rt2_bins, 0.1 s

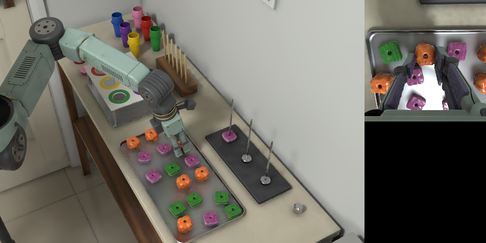R 683 44 33, 24 4 -97, 18 -98 0, 35. Base. Camera 421 -857 1049, 21 68 -70, 95 -30 -1

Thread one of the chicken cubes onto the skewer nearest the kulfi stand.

0 128 128 129 128 128 128 188 128 128 128
